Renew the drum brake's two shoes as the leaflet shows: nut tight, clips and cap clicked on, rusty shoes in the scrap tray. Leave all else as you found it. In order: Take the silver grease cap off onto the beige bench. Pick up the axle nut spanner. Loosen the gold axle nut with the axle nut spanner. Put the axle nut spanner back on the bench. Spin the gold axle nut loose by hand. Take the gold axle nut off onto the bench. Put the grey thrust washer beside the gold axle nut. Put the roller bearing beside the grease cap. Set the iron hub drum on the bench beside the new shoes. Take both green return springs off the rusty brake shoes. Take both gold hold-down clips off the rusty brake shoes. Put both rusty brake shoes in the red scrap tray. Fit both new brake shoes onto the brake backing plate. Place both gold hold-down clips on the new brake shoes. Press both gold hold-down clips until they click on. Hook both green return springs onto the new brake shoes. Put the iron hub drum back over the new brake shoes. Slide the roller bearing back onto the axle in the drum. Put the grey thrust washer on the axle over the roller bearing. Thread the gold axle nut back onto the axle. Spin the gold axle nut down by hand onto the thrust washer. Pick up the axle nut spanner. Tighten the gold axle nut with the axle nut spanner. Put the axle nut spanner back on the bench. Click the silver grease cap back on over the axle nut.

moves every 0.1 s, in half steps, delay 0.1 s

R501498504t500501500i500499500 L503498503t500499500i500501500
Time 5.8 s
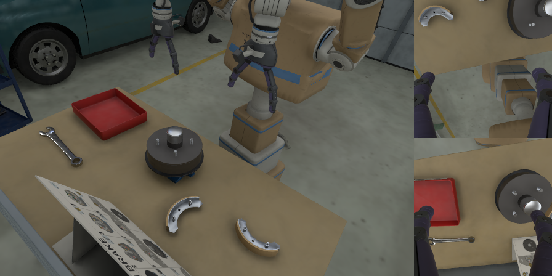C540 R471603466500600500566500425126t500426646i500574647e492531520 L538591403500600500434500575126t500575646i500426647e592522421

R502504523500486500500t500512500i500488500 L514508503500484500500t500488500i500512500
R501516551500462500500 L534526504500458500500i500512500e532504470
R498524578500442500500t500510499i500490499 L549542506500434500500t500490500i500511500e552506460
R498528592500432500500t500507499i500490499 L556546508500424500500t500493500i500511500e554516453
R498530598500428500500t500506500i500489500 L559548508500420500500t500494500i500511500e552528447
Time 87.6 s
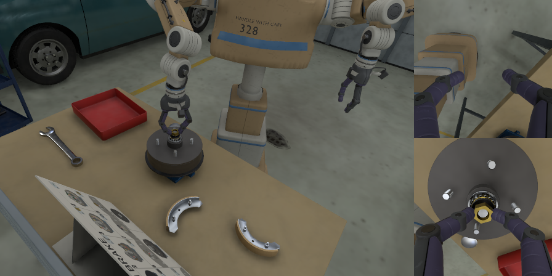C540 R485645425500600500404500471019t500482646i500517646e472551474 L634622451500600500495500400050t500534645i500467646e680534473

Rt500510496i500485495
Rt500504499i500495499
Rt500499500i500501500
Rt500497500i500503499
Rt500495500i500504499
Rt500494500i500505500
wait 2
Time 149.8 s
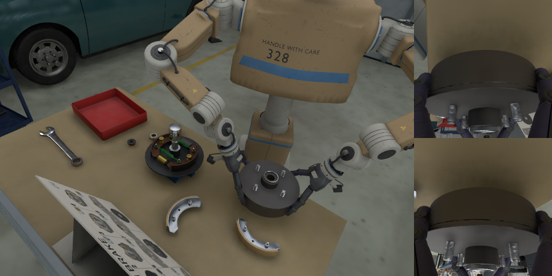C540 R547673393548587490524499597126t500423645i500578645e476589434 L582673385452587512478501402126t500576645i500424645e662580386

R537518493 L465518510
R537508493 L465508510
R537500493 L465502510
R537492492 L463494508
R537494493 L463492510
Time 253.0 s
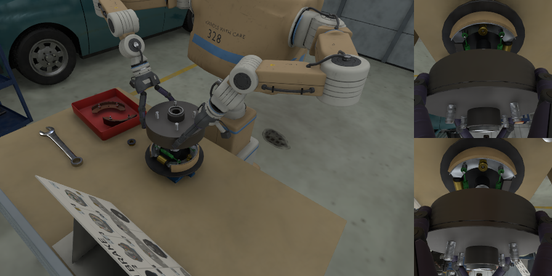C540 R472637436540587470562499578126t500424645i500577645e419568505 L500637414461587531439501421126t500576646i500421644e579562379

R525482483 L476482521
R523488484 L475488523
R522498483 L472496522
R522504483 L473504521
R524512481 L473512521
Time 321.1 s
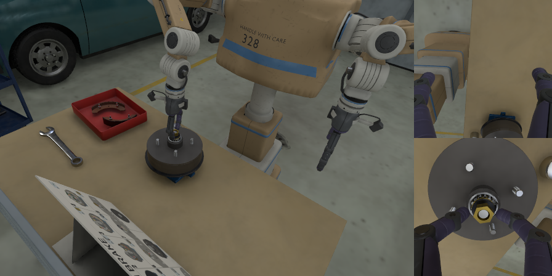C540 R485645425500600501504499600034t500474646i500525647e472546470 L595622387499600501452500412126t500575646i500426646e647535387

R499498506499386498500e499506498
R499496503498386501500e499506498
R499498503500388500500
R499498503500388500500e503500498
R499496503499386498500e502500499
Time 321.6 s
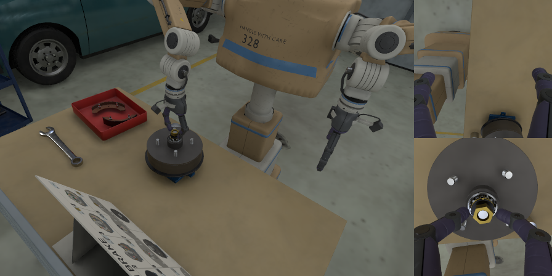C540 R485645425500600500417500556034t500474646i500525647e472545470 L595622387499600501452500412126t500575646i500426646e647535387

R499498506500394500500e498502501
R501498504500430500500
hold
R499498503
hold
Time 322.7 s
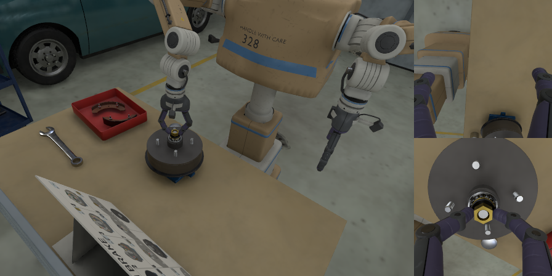C540 R485645425500600500400500506022t500481647i500520647e472545470 L595622387499600501452500412126t500575646i500426646e647535387

R498498504500502500500t500506497i500491497
R498498504497542499500t500512495i500482493
R499498503498586501500t500516493i500477490
R499498503500610500500i500479491
R499498503500616500500t500517493i500478491
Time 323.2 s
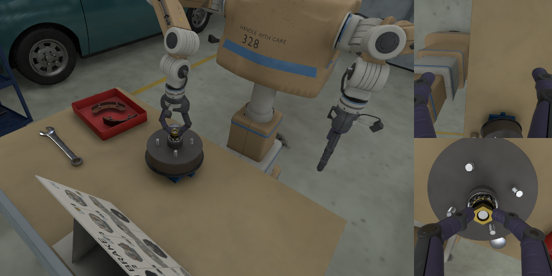C540 R485646425500600500405500532018t500482646i500517646e470547470 L595622387499600501452500412126t500575646i500426646e647535387

R501498504500614500500
R501498504500614500500
R501498504500614500500
R501498504500614500500
R502498503500614500500e499510498
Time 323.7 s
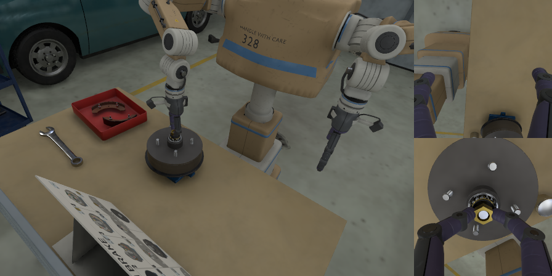C540 R485646425500600500478500598018t500483646i500518646e467553471 L595622387499600501452500412126t500575646i500426646e647535387

R502498503500614500500
R502498503500614500500e505500497
R501498502500616500500e505500497
R501498502500616500500e505498497
R501498502500616500500e507498496
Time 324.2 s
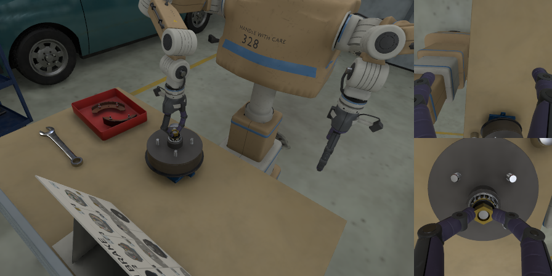C540 R485646425500600500571500570018t500483646i500518646e467555471 L595622387499600501452500412126t500575646i500426646e647535387

R501498502500614500500
R501498502500614500500e507498496
R501498502498614501500
R501498502498616501500e507498496
R500498500500614500500
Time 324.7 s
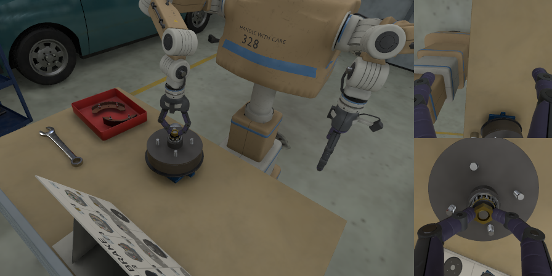C540 R485646425500600500597500475018t500483646i500518646e467555471 L595622387499600501452500412126t500575646i500426646e647535387

R500498500500614500500e507500496
R500498500500616500500e505498497
R498498501498618501500
R498498501498616501500e502500499
R498498501500614500500
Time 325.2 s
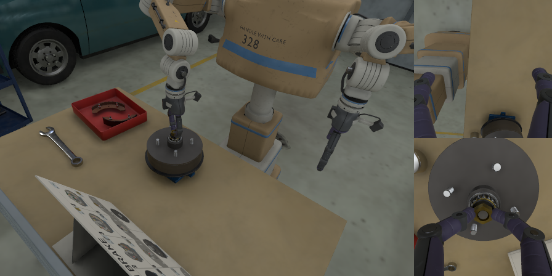C540 R485646425500600500530500405018t500482646i500517646e467555471 L595622387499600501452500412126t500575646i500426646e647535387

R498498501500614500500
R498498501500610500500e501514497
R497498502498572501500
hold
hold
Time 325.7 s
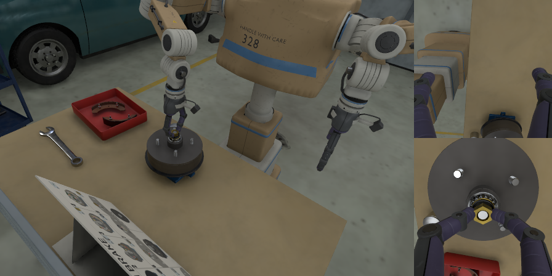C540 R485646425500600500444500417018t500482646i500517646e467557471 L595622387499600501452500412126t500575646i500426646e647534387

R499498503500500500500
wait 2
Rt500513495i500484494
Rt500504498i500494498
Rt500499500i500501500
Rt500497500i500503500
Rt500496500i500505500
Rt500493499i500507500
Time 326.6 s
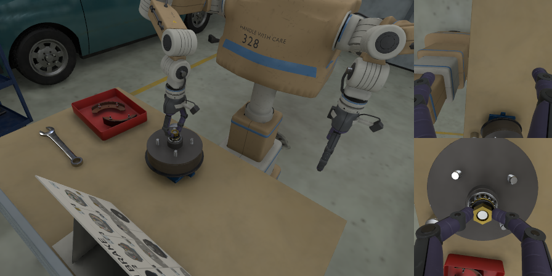C540 R485646425500600500442500418022t500480647i500519646e467557471 L595622387499600501452500412126t500575646i500426646e647535387

Ri500505500
Rt500498500
R498496504500492500500
R498496504500456500500
R499496503500414500500e509478496
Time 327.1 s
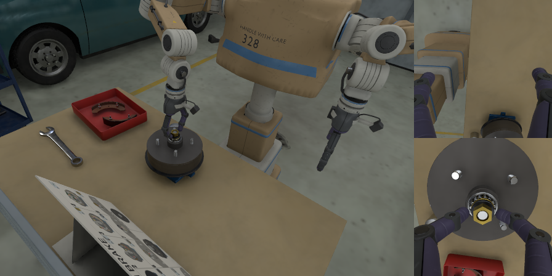C540 R485646425500600500444500417034t500474646i500525646e467557471 L595622387499600501452500412126t500575646i500426646e647535387

R501498504500390500500
R501498504500388500500
R499496503500388500500
R499496503500388500500
R499498503500386500500e512474497
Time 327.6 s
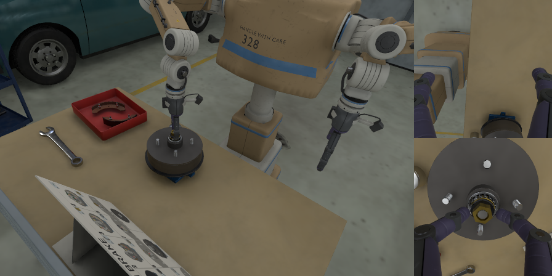C540 R485646425500600500528500404034t500474646i500525646e468552471 L595622387499600501452500412126t500575646i500426646e647535387

R501498504500388500500
R499496503500386500500
R501498504502386499500e508492497
R499498503500386500500e503500498
R499498503500386500500
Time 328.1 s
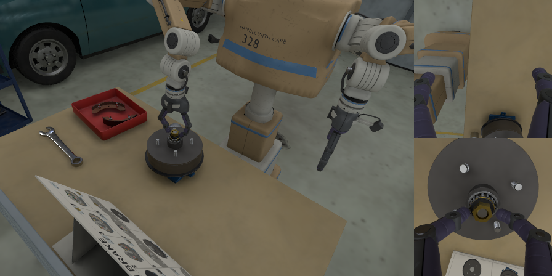C540 R485646425500600500596500472034t500474646i500525646e471546470 L595622387499600501452500412126t500575646i500426646e647535387

R499498503500386500500e502502499
R501496504500386500500e499508498
R499498506500388500500
R499498503500386500500e502500499
R499498503500384500500
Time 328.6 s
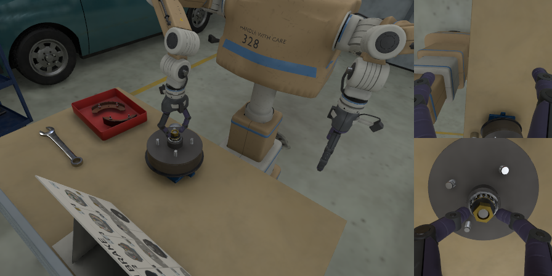C540 R485646425500600500575500566034t500474646i500525646e471546470 L595622387499600501452500412126t500575646i500426646e647535387

R499498503500388500500e500502500
R501496504500388500500e499508498
R501498504500388500500
R499498503500388500500e502500499
R499498503500384500500e502506496
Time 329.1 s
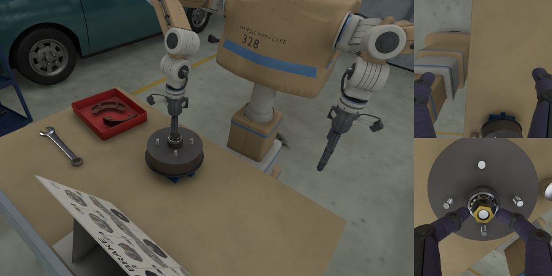C540 R485646425500600500484500599034t500474646i500525646e471546470 L595622387499600501452500412126t500575646i500426646e647535387

R499498503500386500500
R499496503499388498500e502500499
R501496504500388500500e501508497
R501498504500396500500
R499498503500432500500
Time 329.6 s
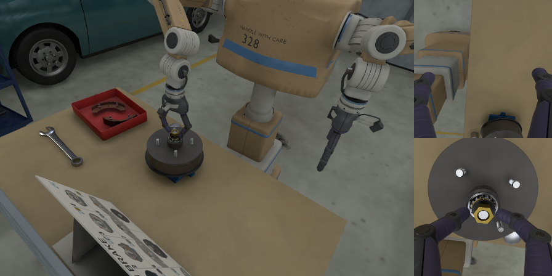C540 R485646425500600500408500539034t500474646i500525646e471546470 L595622387499600501452500412126t500575646i500426646e647535387

R499498503500472500500
hold
hold
R499496503499498498500t500505500i500496500
R499496503499496498500
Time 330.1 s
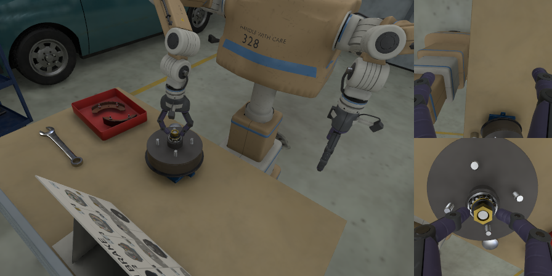C540 R485646425500600500400500509034t500475646i500525646e472545470 L595622387499600501452500412126t500575646i500426646e647535387

R499496503500494500500t500505500i500496500
R501498504500494500500t500505500i500496500
R501498504500494500500t500505500i500496500
R498498504500502500500t500506500i500496500
R498498504500542500500t500504499i500496499
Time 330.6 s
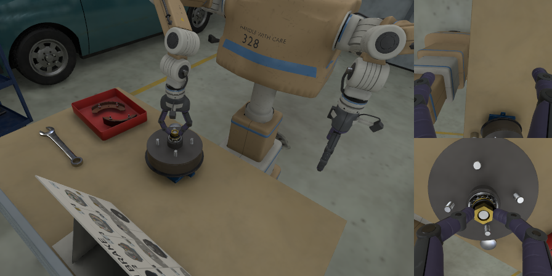C540 R485646425500600500400500504022t500482646i500520647e472545470 L595622387499600501452500412126t500575646i500426646e647535387

R498498504500586500500t500509496i500487495
R498500504500610500500t500515493i500480491
R499498503500614500500t500516493i500479491
R499498503498612501500t500516493i500478491
R501498504499612503500
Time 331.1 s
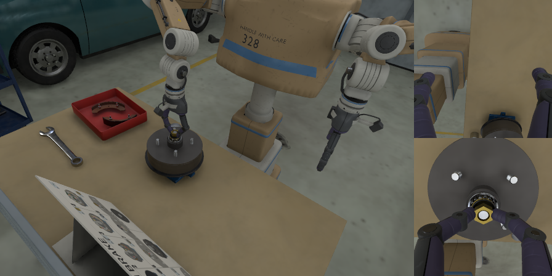C540 R485646425500600500433500574018t500483646i500518646e469550471 L595622387499600501452500412126t500575646i500426646e647535387

R501496504500614500500
R501498504500614500500
R501498504500612500500e499514498
R501496504500612500500
R502498503500614500500e507500496
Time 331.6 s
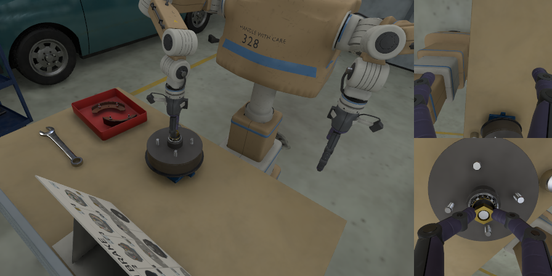C540 R485646425500600500516500599018t500483646i500518646e467555471 L595622387499600501452500412126t500575646i500426646e647535387

R502498503500612500500
R502496503500614500500e507496496
R501498502500614500500e507494496
R501498502500614500500
R501498502500612500500e499506498
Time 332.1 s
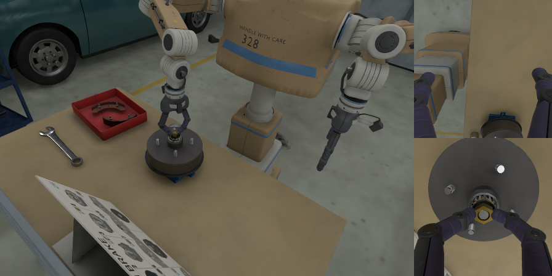C540 R485646425500600500592500538018t500483646i500518646e467554471 L595622387499600501452500412126t500575646i500426646e647535387

R501498502497614499500e503502498
R501498502498612501500e503498498
R501498502500614500500e505500497
R500498500500614500500e507500496
R500498500500614500500
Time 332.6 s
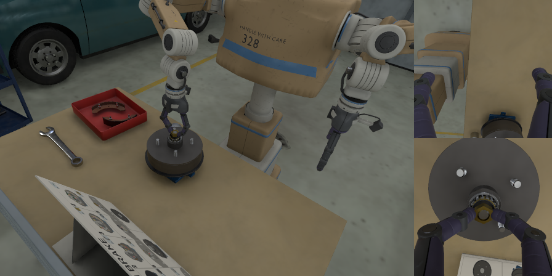C540 R485646425500600501576500435018t500483646i500518646e467554471 L595622387499600501452500412126t500575646i500426646e647535387

R500498500498614501500e499508498
R498498501498614501500e503496498
R498498501498606501500
R498498501500568500500i500480492
hold
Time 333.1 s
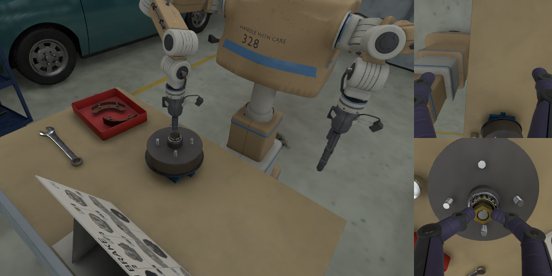C540 R485646425500600500497500400018t500482646i500517646e467555471 L595622387499600501452500412126t500575646i500426646e647535387

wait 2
R498496501t500509497i500490497
Rt500499500i500499500
Rt500498500i500502500
R499496503t500497500i500504500
Rt500493499i500508500
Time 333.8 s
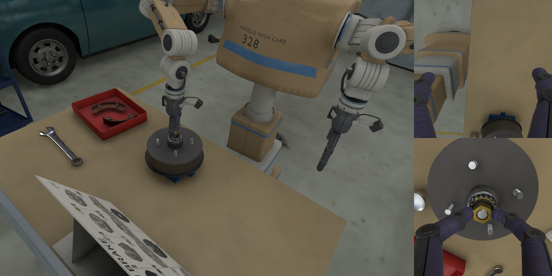C540 R485646425500600500486500401022t500480647i500518646e467556471 L595622387499600501452500412126t500575646i500426646e647535387

Rt500493499
Rt500496500
R501482504t500501500i500500501e503482501
R499446506e506448506
R487422516500506500500e495438518
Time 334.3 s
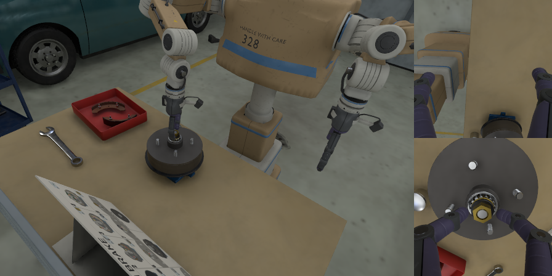C540 R485645425500600500486500401036t500473646i500526646e467554471 L595622387499600501452500412126t500575646i500426646e647535387

R458420537500518500500e472436542
R430446560500528500500e451452563
R412474577500532500500e438478574
R405494584502536499500e436498580
R401504586502538499500e439508583
